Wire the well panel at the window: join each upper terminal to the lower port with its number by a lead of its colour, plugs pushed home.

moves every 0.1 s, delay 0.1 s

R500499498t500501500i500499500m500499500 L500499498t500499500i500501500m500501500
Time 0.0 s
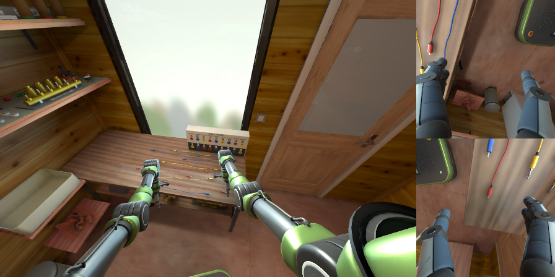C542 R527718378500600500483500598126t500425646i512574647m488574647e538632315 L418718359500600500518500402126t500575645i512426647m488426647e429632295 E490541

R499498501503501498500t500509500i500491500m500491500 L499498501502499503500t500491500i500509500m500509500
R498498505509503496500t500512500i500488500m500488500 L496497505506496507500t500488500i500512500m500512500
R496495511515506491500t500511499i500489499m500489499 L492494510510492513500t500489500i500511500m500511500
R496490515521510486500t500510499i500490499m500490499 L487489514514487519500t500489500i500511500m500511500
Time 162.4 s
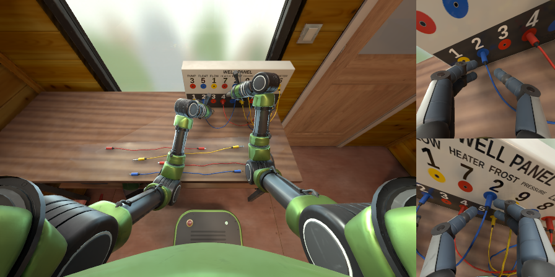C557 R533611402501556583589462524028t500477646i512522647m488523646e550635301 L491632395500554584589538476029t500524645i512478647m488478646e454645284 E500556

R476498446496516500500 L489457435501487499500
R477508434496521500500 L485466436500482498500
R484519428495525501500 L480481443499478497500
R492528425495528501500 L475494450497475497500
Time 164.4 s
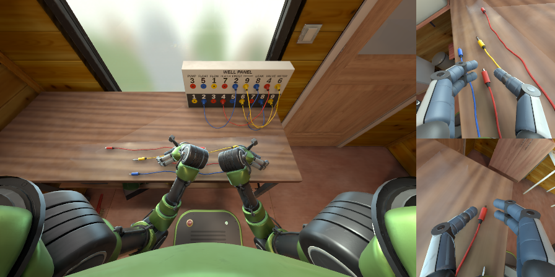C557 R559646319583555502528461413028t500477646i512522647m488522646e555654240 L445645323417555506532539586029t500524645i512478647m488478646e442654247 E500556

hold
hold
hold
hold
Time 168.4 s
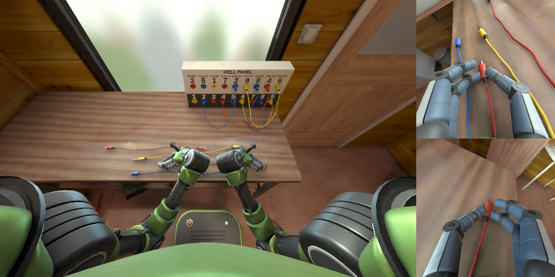C557 R559653319584554498523462410009t500493646i512524647m488514647e556654238 L445653322416554502527538588010t500507645i512475647m488486647e440654244 E500556

R501496499 L499496500500501500500
R501491500500499500500 L499491501500502500500
R499484503500495500500 L500484503501505500500
R497479506500491500500 L502479506501509500500
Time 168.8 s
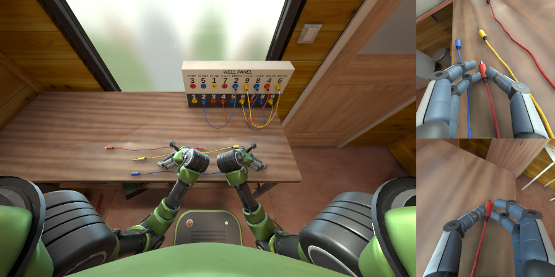C557 R559651319584554499523462411009t500493646i512524647m488514647e556654238 L444651322416554503528539588010t500508645i512475647m488486647e440654244 E500556

R495478510500487500500 L504478509501513500500
R495480512501485500500 L505480512500516500500
R495485511501485500500 L505485511500515500500
R496490509500488499500 L504490509500512500500
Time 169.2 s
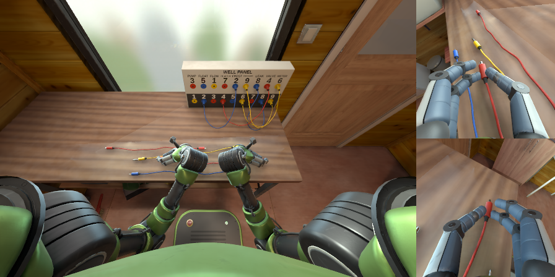C557 R558645323583555510535462415009t500493646i512524647m488514647e555654240 L446645325418555515540538583010t500508645i512475647m488486647e441654245 E500556

R498494505500492499500 L503494505500508500500
hold
L500499501
hold
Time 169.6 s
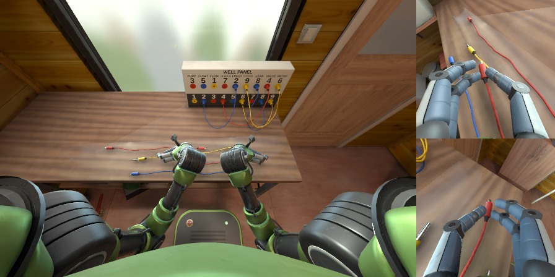C557 R557643325582554517543461418009t500493646i512524647m488514647e556654239 L447643328419555522548538579010t500508645i512475647m488486647e441654244 E500556

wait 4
R500500499
hold
hold
R494497502500495501500 L502495507501499499500
R487493507499489503500 L505490516
R475487521499481504500 L511483524502501497500
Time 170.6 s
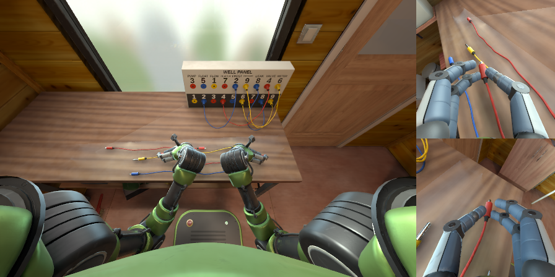C557 R557643325582554518543462419009t500493646i512524647m488514647e556654239 L447643328419555522548538579010t500508645i512475647m488486647e441654245 E500556

R464481535499474506500 L516477529503505495500
R454475546501469506500 L522472532503509494500
R449469549503465506500 L525469535503513494500
R447465547506463505500 L529467538502517495500
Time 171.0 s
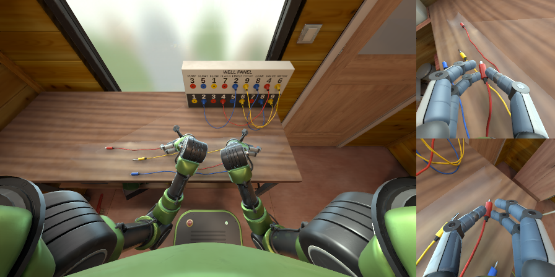C557 R547638335572559537564464432009t500493646i512524647m488514647e552654245 L451637337423558526552534578010t500508645i512475647m488486647e447654254 E500556

R448461543508462504500 L531466541501520496500
R449459539510462504500 L533466547500524497500
R451459535511462503500 L533466552499528499500
R454462533511464502500 L532467558498532501500
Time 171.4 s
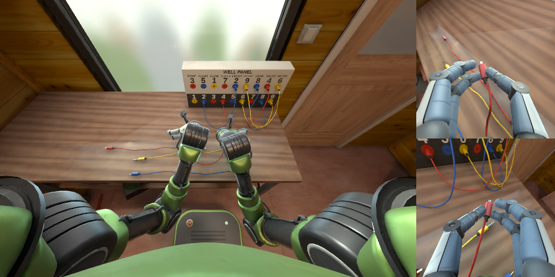C557 R530627350548558566588471462009t500493646i512524647m488514647e546653256 L461627351432561542568530566010t500508645i512475647m488486647e455651267 E500556

R457467533511466500500 L530468562498536503500
R464476534509470500500 L526471563498538504500
R470487536507474499500 L522475563499539504500
R476502542504479499500 L516479561500539504500
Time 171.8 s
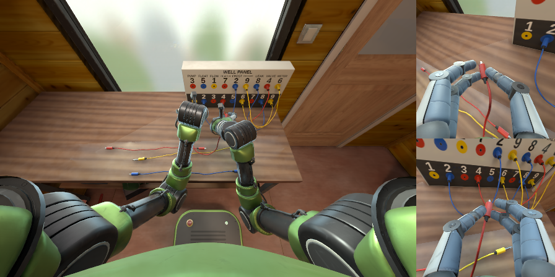C557 R515616362518550585596474494009t500493646i512524647m488514647e543652265 L472617370450561562587534537010t500508645i512475647m488486647e460645282 E500556

R481515549501482499500 L512483559501539503500
R485529557497485499500 L507487554503536502500
R489540562495488499500 L503492548504533501500
R491547564494492499500 L500499539504527500500
